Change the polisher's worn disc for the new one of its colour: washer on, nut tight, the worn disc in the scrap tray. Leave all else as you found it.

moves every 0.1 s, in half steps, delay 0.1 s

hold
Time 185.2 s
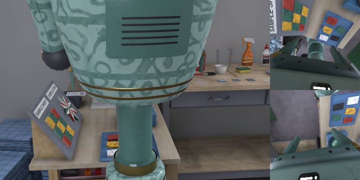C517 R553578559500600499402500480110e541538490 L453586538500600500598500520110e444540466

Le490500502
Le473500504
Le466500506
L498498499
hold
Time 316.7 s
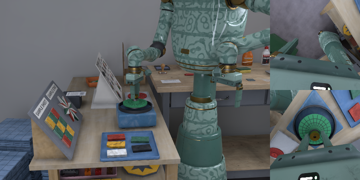C517 R499624617500600500476500403041e527572683 L588604539499600500442499581110e656522536

R500500500500444500500
R500498500500470500500
R502498501500490500500
hold
R500500500500500500460
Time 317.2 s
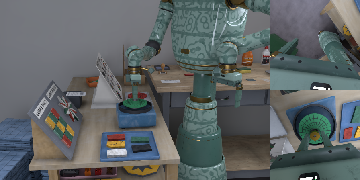C517 R499624617500600500512500401041e524571685 L588604539499600500442499581110e656522536

hold
hold
hold
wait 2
R500500500500528500500
R500500500500558500500
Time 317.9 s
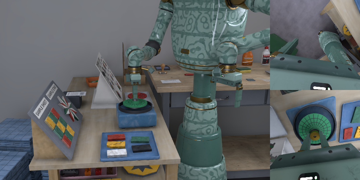C517 R499624617500600500509500400029e525571684 L588604540499600500442499581110e656522536

R500500500498580499500
R500500500498596499500
R500500500498600499500
R500500500498602499500
R500500500498602499500e532502480
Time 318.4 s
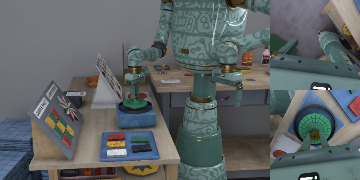C517 R499624617500600500433500426029e536573679 L589604540499600500442500581110e656522536

R500500500498602499500e514500493
R498500499498602499500e502500501
R498500499497602500500e500500503
R498500499497602500500e502500501
R498500499497602500500e502500501
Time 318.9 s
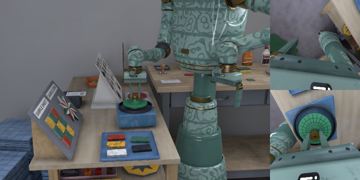C517 R500624617500600500401500514029e538573678 L589604540499600500442500581110e656522536

R496500499497602500500e503502500
R496500499497602500500e503502500
R496500499497600500500e500500503
R496500499496600502500e503500503
R494500501496602502500e503502503
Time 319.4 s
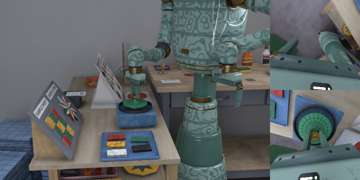C517 R500624617500600501455499589029e538573678 L589604539499600500442499581110e656522536

R494500501496602502500e503502503
R494500501497600503500e500500503
R494500501497602503500e504500501
R495500503497602503500e504502501
R495500503497600503500e502502504
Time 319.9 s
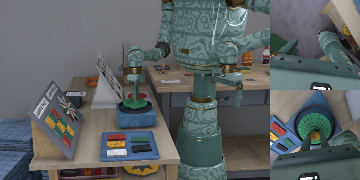C517 R500624617501600501549499587029e537573677 L589604539499600500442499581110e656522536

R495500503497602503500e502502504
R496500505497602503500e503502503
R496500505500602503500e503502503
R496500505500602503500e500502503
R496500505500602503500e500502503
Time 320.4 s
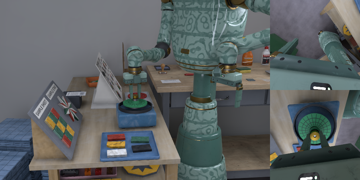C517 R500624617501600501600499510029e537573677 L588604539499600500442499581110e656522536

R498500506500598503500e500500503
R499500504500582503500e500500503
R499500504502560501512e499500504
R499500504502532501500
R499500504502510501500
